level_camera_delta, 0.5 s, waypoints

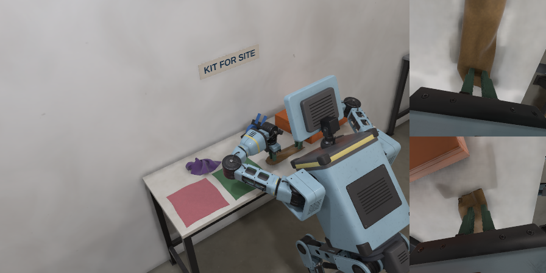R 401 1186 1524, -11 99 -6, 48 0 -88, 16. L 238 1183 1435, 9 99 6, 46 1 -89, 16. Base. Camera 1213, -7 56 82, 99 13 0

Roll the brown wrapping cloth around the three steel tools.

R500498500 L500501500500500500500
